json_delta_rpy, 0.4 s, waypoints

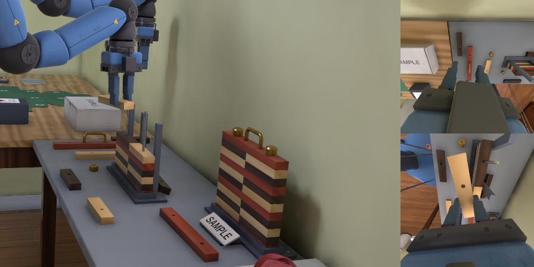R 484 -2 233, 3 -3 -100, 95 30 2, 29. L 653 390 275, 0 0 -100, -17 -99 0, 44. Base. Camera 85 -1489 520, 38 90 -23, 93 -37 9

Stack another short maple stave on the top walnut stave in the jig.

{"right": {"position": {"x": 20.9, "y": 41.5, "z": 16.9}, "rotation": {"roll": 0.7, "pitch": -1.3, "yaw": -17.0}, "grip": 0.00}, "left": {"position": {"x": 15.3, "y": 41.3, "z": 5.7}, "rotation": {"roll": 0.2, "pitch": 0.0, "yaw": 9.2}}, "base": {"forward": 0.2, "left": 0.0, "turn_left": 0.0}}
